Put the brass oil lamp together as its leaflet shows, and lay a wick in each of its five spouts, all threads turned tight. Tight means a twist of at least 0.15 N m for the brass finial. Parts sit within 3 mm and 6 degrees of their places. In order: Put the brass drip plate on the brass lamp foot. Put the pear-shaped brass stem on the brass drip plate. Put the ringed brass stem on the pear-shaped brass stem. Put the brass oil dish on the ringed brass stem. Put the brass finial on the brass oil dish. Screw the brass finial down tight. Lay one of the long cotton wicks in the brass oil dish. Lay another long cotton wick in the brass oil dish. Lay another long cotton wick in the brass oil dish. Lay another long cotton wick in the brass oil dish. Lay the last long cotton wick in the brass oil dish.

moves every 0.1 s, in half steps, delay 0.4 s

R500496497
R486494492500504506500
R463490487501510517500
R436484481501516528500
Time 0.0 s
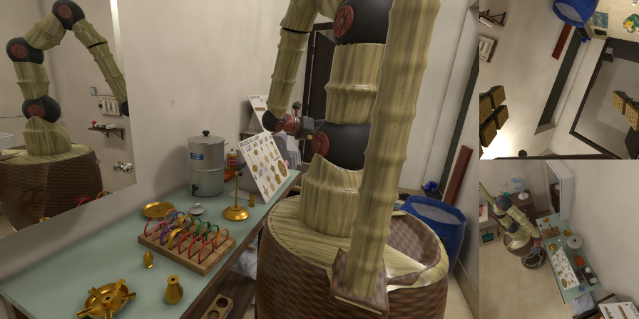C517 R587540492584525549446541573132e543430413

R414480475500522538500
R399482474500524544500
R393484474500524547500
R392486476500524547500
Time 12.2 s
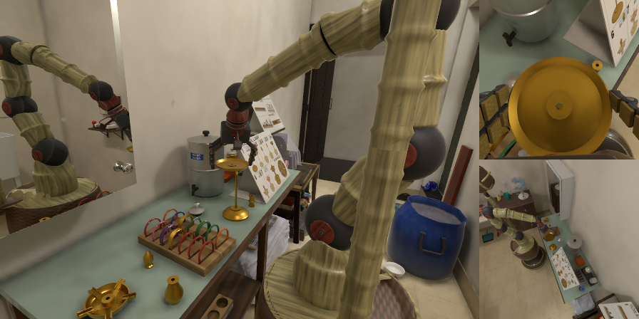C517 R494565462493587548599500515124e570465362

hold
R501496499
hold
hold
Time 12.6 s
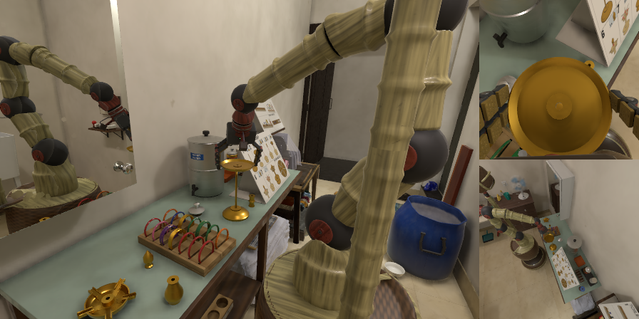C517 R498565462493587548599500514124e571465360

R502502518
R498506537
R499512545
R500512544
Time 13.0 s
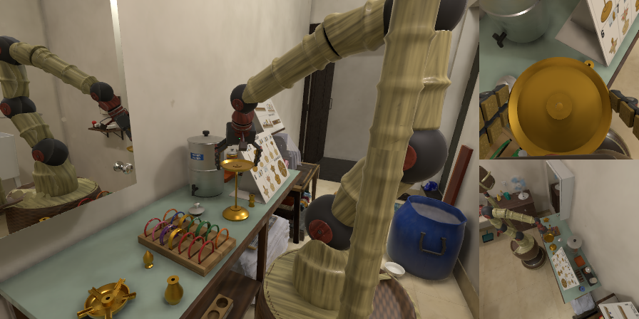C517 R498565462494587548599500514124e571465360

R504512531
R502510515
R502506504
hold
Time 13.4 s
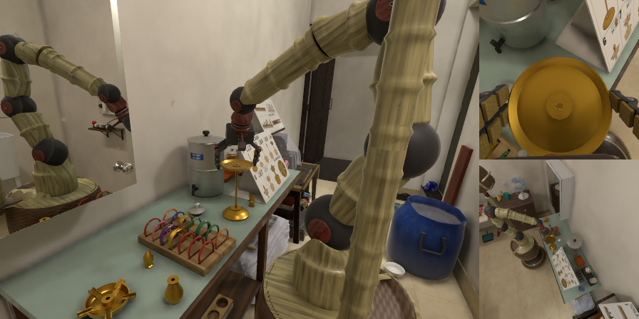C517 R497568470494588548599500514124e564464365

hold
hold
R503500500
R503504500
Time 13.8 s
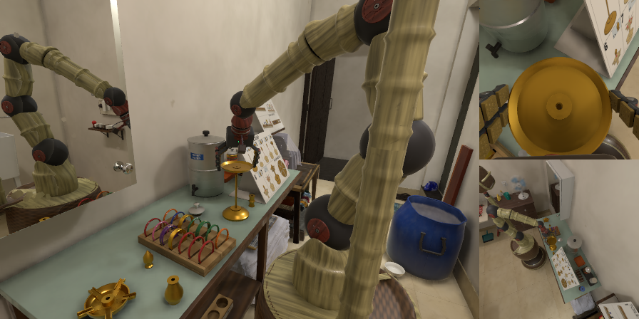C517 R497570472493587548599500514124e562464367

R503506500
R501506499
R501506499
R501508499
hold
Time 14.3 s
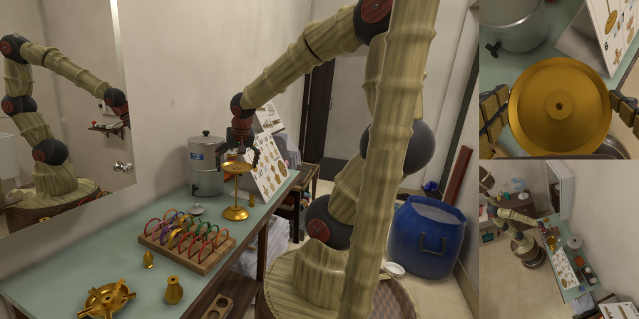C517 R497571473493587548599500514124e562464367

hold
hold
hold
R503520500
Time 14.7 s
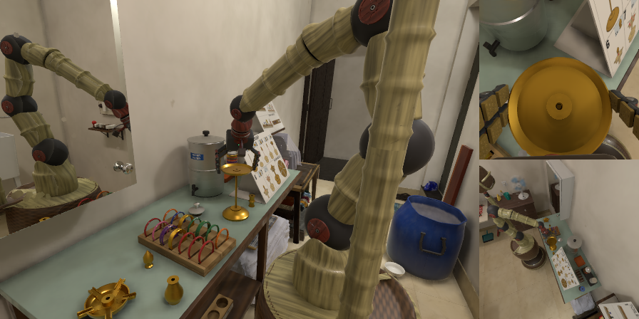C517 R497573472494587548599500514124e561464368

R503544500
R503564500
R503568500
R503570500
R503568500
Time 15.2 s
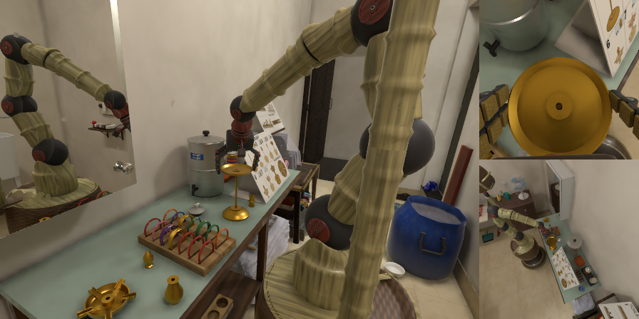C517 R497576472493587548599500514124e560465370

R501568501
R501568501
R503564500
R503554500
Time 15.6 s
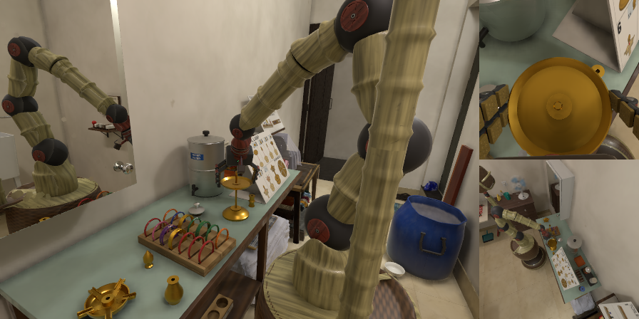C517 R497591472494587548599500514124e555467376

R503540500
R503526500500498503510
R501512501
R503500500500500500500
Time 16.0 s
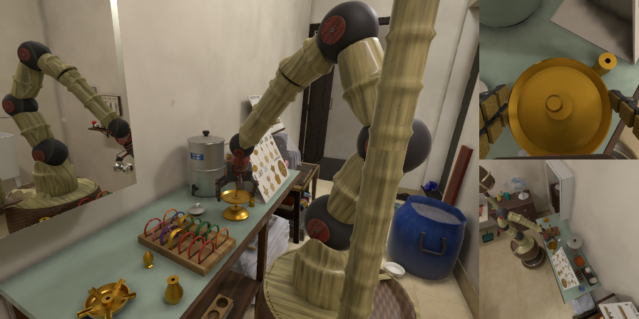C517 R497605472494587548599500514124e549472382

hold
R501498501
R503498500
hold
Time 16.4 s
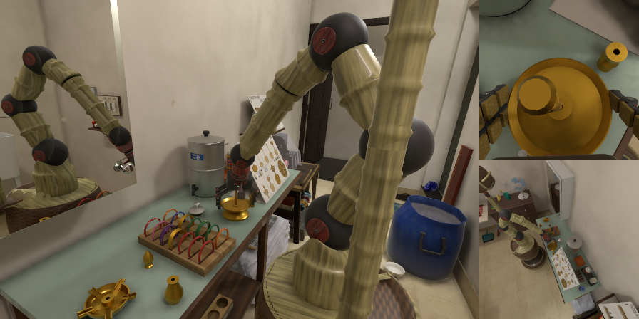C517 R497610472492587548599501514124e548474384

hold
hold
R504476487
R503452473
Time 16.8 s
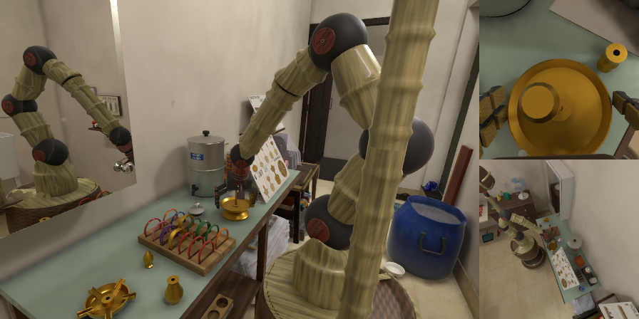C517 R497610472493587548599500514132e548474384

R503432456500498500500
R501432443500492500500
R492442424499480499500
R481458409496468499460
R472474398494462497460
